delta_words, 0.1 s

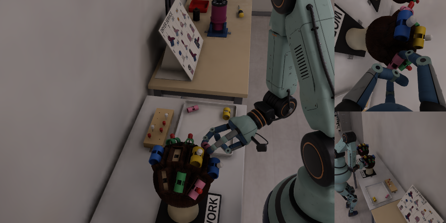R 95 677 594, -84 36 -41, -50 -79 35, 46, tips 0 29 102, 27 15 148, -29 16 148. Base. Camera 867, -4 65 75, 100 5 0

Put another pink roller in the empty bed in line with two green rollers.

R right 0 tipaway 0 close 4i498499500m503500499 B500500500
